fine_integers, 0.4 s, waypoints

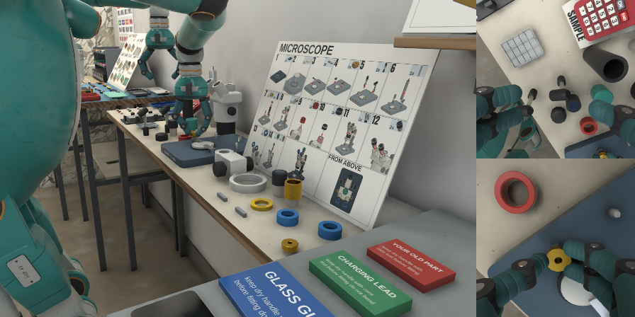R 425 51 53, 0 0 -100, 84 -54 0, 13, tips 0 -15 145, 12 15 146, -12 15 146. L 428 295 172, 0 0 -100, 86 -51 0, 57, tips 0 38 136, 12 -37 137, -12 -37 137. Base. Camera 34 -898 305, 46 83 -31, 87 -49 0
42523,5135,5257,27565,15004,18,1272,0,-1491,14455,1151,1511,14625,-1152,1471,14592,42784,29531,17192,-27241,-15594,22,5748,0,3788,13566,1152,-3687,13682,-1152,-3653,13670,0,0,0

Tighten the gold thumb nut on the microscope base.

42728,5252,5313,31305,1233,36,0,0,328,13611,1151,-114,13996,-1152,-121,13966,42795,29502,17158,-27238,-15595,24,5772,0,3776,13516,1152,-3717,13688,-1151,-3682,13675,8,41,-2
